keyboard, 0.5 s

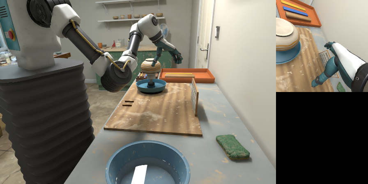R 133 200 894, 0 100 -8, 89 4 46, 96, tips 15 -27 114, 21 121 115, 4 122 115, -12 122 112, -28 117 93. Base. Camera 412, -2 36 93, 100 5 0

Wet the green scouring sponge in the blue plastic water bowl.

> d49 f40 s97 k1 e32 l5
